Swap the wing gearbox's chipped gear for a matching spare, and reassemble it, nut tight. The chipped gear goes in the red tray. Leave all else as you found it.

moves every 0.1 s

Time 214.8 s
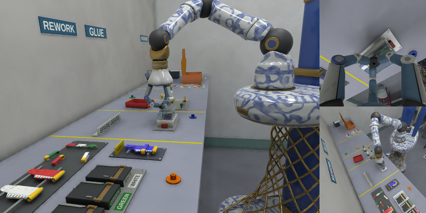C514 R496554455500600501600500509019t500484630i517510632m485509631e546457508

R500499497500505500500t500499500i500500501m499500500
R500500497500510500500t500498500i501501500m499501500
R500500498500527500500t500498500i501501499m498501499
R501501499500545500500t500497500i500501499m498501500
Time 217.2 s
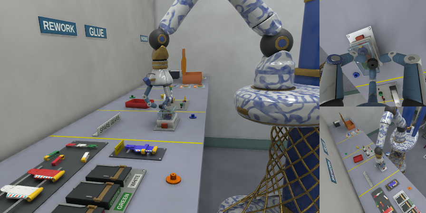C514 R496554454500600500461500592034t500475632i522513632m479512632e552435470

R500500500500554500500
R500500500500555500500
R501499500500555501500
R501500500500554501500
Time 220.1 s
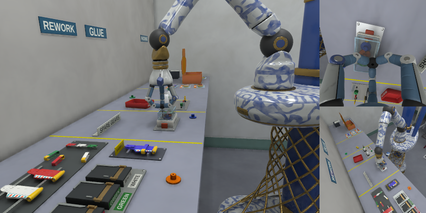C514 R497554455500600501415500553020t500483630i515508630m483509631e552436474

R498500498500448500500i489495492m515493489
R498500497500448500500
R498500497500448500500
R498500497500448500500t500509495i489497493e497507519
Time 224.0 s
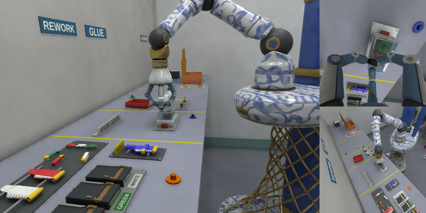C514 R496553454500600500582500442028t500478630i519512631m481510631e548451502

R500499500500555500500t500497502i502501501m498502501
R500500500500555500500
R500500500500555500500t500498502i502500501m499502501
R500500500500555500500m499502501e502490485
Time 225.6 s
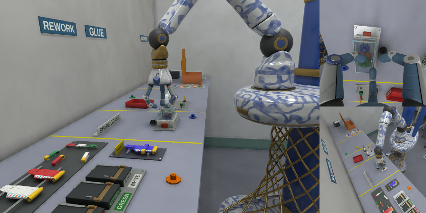C514 R496554454500600500428500569034t500475632i522512633m479513632e552436473

R500500501500554501500
R500500501500555500500
R501500500500555500500
R501500500500554500500
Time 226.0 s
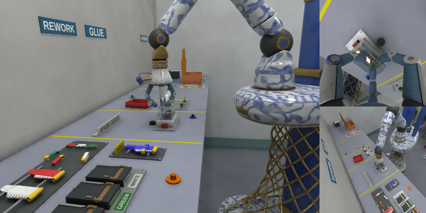C514 R496554454500600500502500600034t500475632i522512633m479513632e552435466

R500500500500554500500
R500500500500554501500e502500486
R500500500500554501500
R500500500500552500500
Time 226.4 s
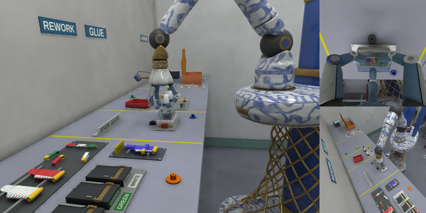C514 R496554454500600500574500567034t500475632i522512633m479513632e553434459

R500500500500543500500
R500500500500531500500
R501500500500517500500
R500500500
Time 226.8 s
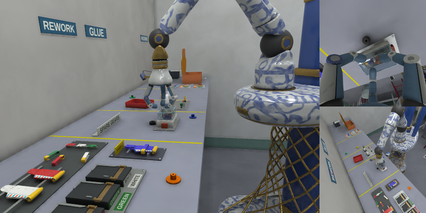C514 R496554454500600500594500533034t500475632i522512633m479513632e554435455

hold
hold
R500500500500498500500t500503500i497499500m502499500
R500500500501493500500t500509500i492496500m507496500
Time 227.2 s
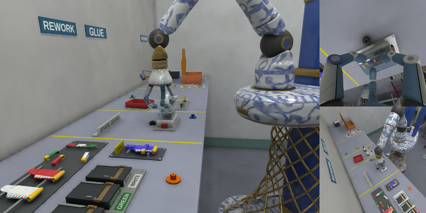C514 R496554454500600500594500535033t500476632i521512633m479512632e554435455

R500500500501479500500t500501500i498499499m501499500
R500500500500464500500t500505497i493496495m507496496e499499514
R500500500500454500500t500501500i497498500m502498500
R500500500500450499500t500503501m503498501
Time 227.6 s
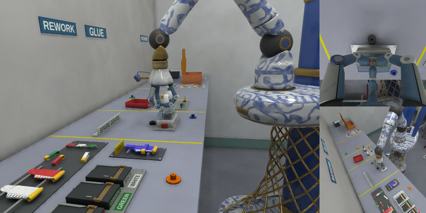C514 R496554454500600501560500580019t500482631i514509631m485509631e553435459

R501500499500448499500t500502502i498499502m502499502
R500500500500448500500t500503501i498499501m503498501
R500500501500449500500t500503498i495497497m504498497
R500500500500448499500t500508494i489493492m511494492e498502518
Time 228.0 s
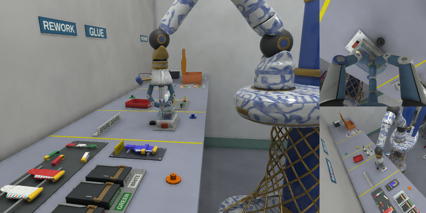C514 R496554454500600501487499599012t500485632i511507631m488507631e553435465

R500500500500448499500t500501499i499499499m502499499
R500499500500448500500t500504498i495497497m505497497
R500499499500448500500t500497504i505503505m496502505
R500500500500449499500
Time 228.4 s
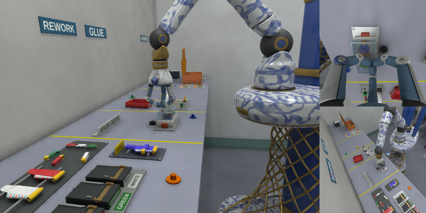C514 R496554454500600501420499561006t500488631i509505630m491505630e552436472

R500500500500448499500e497504519
R500500500500448500500
R500500500500448500500i501501500m499501500
R500500500500449500500
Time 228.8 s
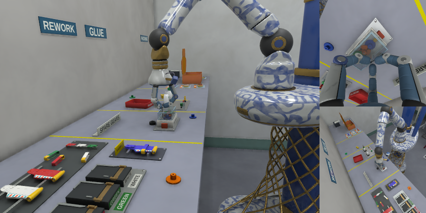C514 R496554454500600500401500487011t500486633i512507633m488507633e551437479

R500500500500449500500
R500500500500448500500e497508519
R500500500501448499500
R500500500501448500500
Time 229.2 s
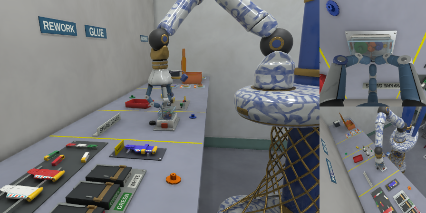C514 R496554454500600501439501421012t500486633i512507633m488507632e550440487

R500500499500448500500
R501500500500449500500e497510519
R500500500500449500500
R500499500500448500500
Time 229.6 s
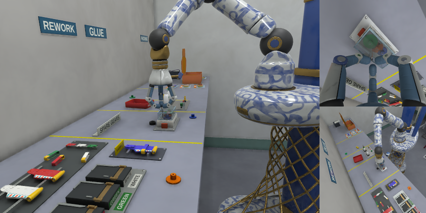C514 R496554454500600500511500401012t500486633i512507633m488507632e549444494

R500499500501448500500
R500499500501448500500e497513516
R500499500500448500500
R500499500500448500500
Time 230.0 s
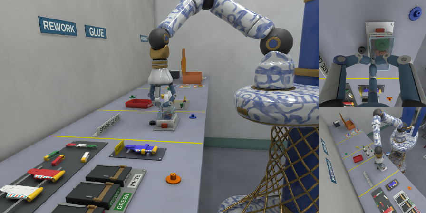C514 R496554454500600500578500438012t500486633i512507633m488507632e548450501

R501499500500448500500
R500499500501450500500e498514514
R500499500501459500500
R500500500500471500500
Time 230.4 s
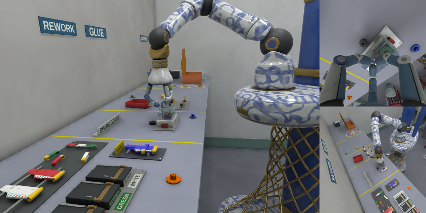C514 R496553454500600501600500500012t500486633i512507633m488507632e547455506

R500500500500485500500
R500500500500495500500
hold
hold
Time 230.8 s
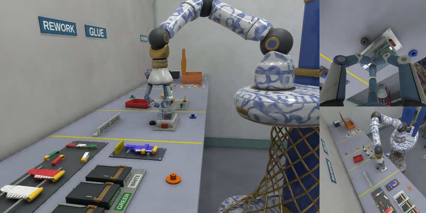C514 R496553454500600500600500509012t500486633i512507633m488507632e546456507

R500495500t500498500i502501500m497501500
R500490501t500492500i507504500m493504500
R497490502499504497500t500487500i512507500m488507500
R492493502499508493500t500486501i512507500m488507500
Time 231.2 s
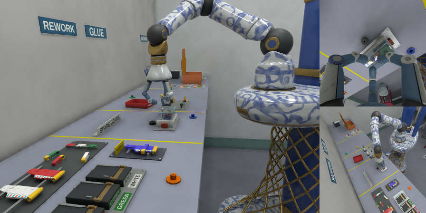C514 R495550455503600500600497505030t500476633i519511632m481511632e547455507

R488498503499511490500
R488501504498512489500t500496500
R488503505498513489500t500499499
R487505505498514488500
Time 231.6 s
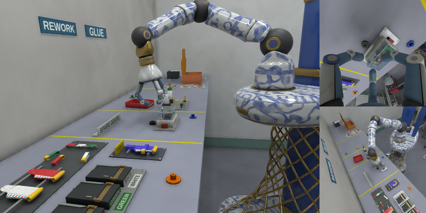C514 R490550456519598495597480487044t500470633i526515633m474515632e541462505

R487507504498514488500
R487509504498513489500
R487512504499513489500
R488515504499513489500
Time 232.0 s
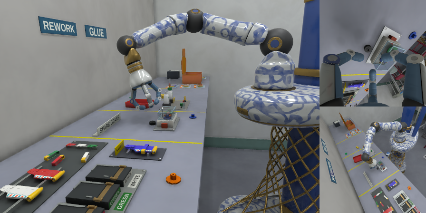C514 R485554458534593487588463469044t500470633i526515633m474515632e534472501

R492518503499509492500
R496519502499505496500
R499513501
R500506501500501500500
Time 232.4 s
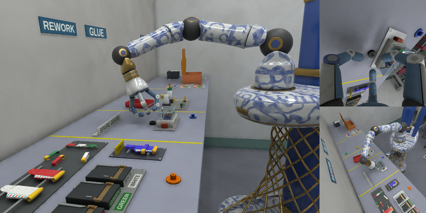C514 R483560458539591483583458463044t500470633i526515633m474515632e531481499

hold
hold
hold
Rt500506502i497498502m503498502
Rt500503505
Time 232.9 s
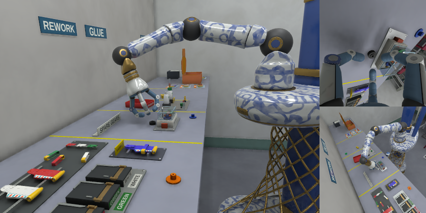C514 R483561458538591483583458463041t500472634i525514634m475514633e531481499

Rt500509499m503498502
Rt500511497i497498502m503498502
Ri497498501m503498501
Rt500510496i497498501m503498501
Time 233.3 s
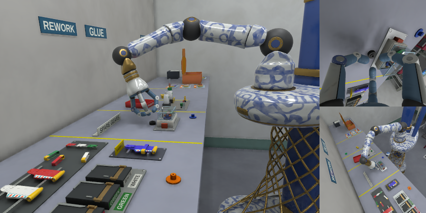C514 R483561458538591483583458463028t500483632i521512636m478512635e531481499

Rt500510495i497498501m504498501
Rt500510495i497498501
Rt500510495i498499502m502499502
Rt500509495
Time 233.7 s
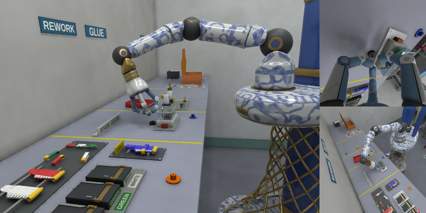C514 R483561458538591483583458463016t500496626i519510637m481511637e531481499

Rt500509494i500501502m500500502
Rt500509493i501501502m499501502
R500500500t500508493i502501502m498501502
R500502499500500499500t500508493i502501502m498501502
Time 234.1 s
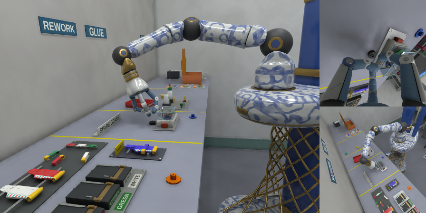C514 R483561458539591483583458463019t500506618i520512639m480511639e531481499

R500505499499500498500t500507494i502501502m498501502
R500505499499500498500t500507494i502501502m498501502
R500504499499500498500t500507494i502501502m498501502
R501504499499500498500t500506494i502501502m498501502
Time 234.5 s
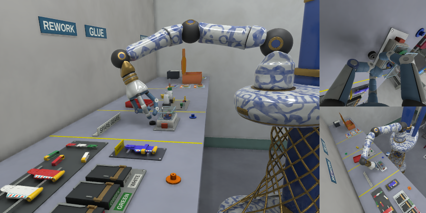C514 R483563458541589481581454463028t500515611i522513642m478513642e529483498

R500504499t500506494i502501502m498501502
R500502500500500499500t500506494i502501502m498501502
R500501500t500506495i502501502m498501502
Rt500506496i502501502m498501502
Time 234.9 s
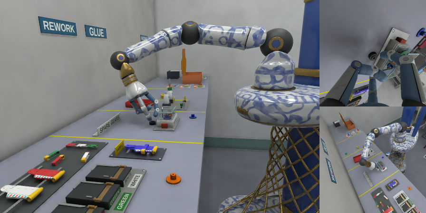C514 R483564457543588481581453464036t500521605i524514644m476514644e529485497

Rt500505496i502501502m498502502
Rt500505497i502501502m498502502
Rt500503499m498501502
R500500500t500502501i501501501
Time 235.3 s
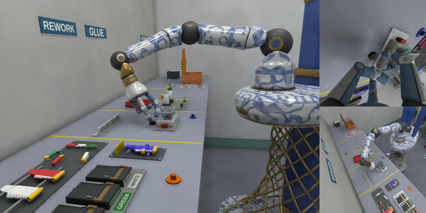C514 R483564457543588481581453464044t500527601i527516646m473516647e529485497

R500504500499500498500m499500500
R500507500498500496500t500501501
R500508500498500496500
R500508500499500497500
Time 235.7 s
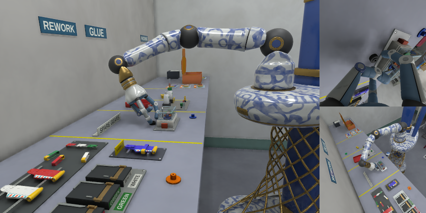C514 R483567457547586479578449465045t500528603i527516647m472516646e528489496

R500507500499500497500
R500505501
R500504500499500499500
R500502500499500499500
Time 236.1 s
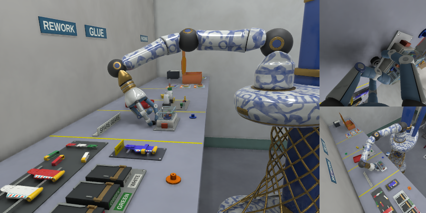C514 R483569458549584478577446465046t500529603i527516647m472516646e527492494

hold
hold
hold
R499500500
hold
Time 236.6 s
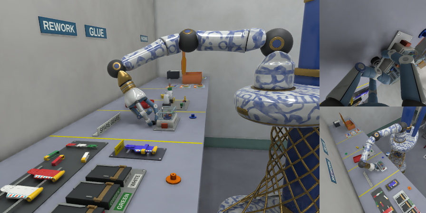C514 R483569458550584477577446466046t500529603i527516647m472516646e526493494

hold
R500499501
hold
hold
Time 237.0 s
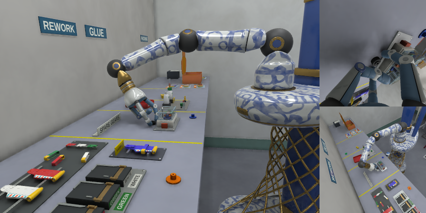C514 R483569458550584478577446466046t500529603i527516647m472516646e526493494

Ri496498501m504498501
Ri497498501
Ri497498501
Ri497497501m503498501
Rm503498501
